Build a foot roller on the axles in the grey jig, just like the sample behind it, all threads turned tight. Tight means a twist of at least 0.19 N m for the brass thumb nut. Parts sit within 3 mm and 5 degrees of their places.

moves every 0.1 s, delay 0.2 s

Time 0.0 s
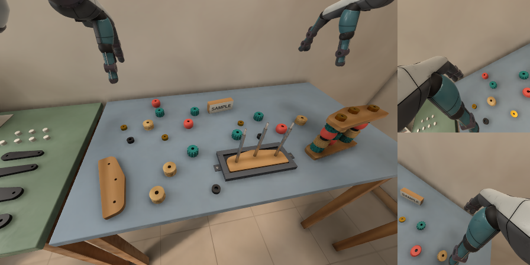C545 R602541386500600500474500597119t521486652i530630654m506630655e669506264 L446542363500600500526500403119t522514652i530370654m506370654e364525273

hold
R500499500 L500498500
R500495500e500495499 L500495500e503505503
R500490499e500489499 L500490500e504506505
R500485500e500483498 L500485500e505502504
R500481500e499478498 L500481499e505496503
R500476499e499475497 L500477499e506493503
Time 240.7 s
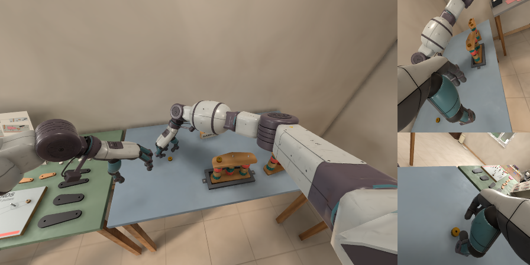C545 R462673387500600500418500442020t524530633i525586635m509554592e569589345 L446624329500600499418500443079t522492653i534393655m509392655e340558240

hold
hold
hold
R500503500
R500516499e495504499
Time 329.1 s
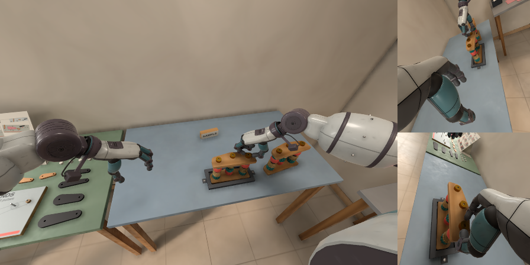C545 R561644362500600500404500528014t524534633i526583634m508554592e664572279 L446624329500600499418500443079t522492653i534393655m509392655e340558240

R498503500499447500500t500505500i500496501
R497503500499450499500
R497503500499470499500t500501499i500498499
R499501500499497498500t500506497i501494497m500500497
R501501499499527498500t501512494i502489494m500499496
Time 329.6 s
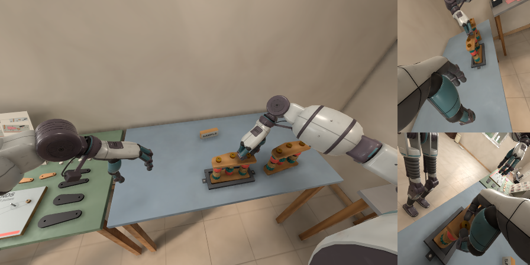C545 R561645362499600501416500445010t524537634i526580636m508554592e649591293 L446624329500600499418500443079t522492653i534393655m509392655e339558240

R502500499500547499500t501514494i502488494
R502500499500552501500t502514495i502488495m500500496
R502500500500549501500t502512496i502489496m500500496
R501500500501543501500t502511496i502490496m500500496e527457476
R501500500501536501500t502509496i502491496m500500496
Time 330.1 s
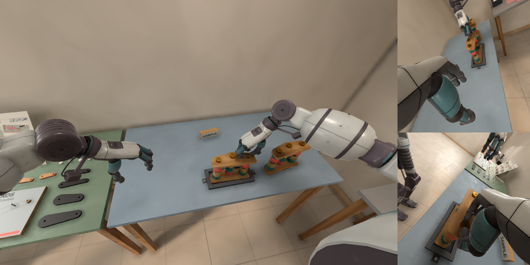C545 R561646362501600499401501489007t524538632i526578634m508554588e657585285 L446624329500600499418500443079t522492653i534393655m509392655e339559240

R501500499501533501500t501508497i501493497m501500496
R501500499501532500500t501507498m501500496
R500500499501531500500t501506498i500494498m500501497
R500501499501530501500t501505498i500495498m500501498
R500501499501530501500m500502498
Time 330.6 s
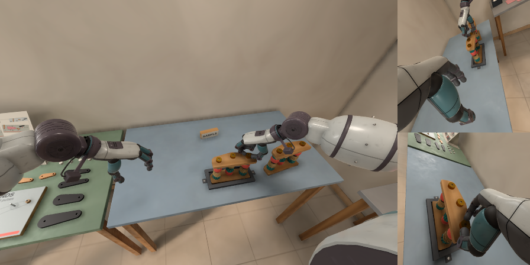C545 R562646362501600499416501554007t524539633i527579635m509554582e666567276 L446624329500600499418500443079t522492653i534393655m509392655e340558240

R500501499500533500500t501504499i500496499
R501500499500538499500e492544489
R501500499501543499500
R501501499501547499500
R501501499501550499500t502503499i501497499
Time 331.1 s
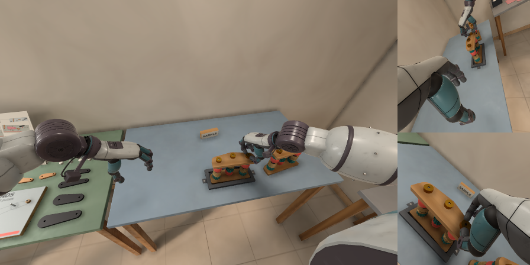C545 R562646361499600498462501592009t524538633i526579635m509556579e666573272 L446624329500600499418500443079t522492653i534393655m509392655e340558240

R500500499501542498500t501503499
R499500500500522498500
R500500500500507498500
hold
hold
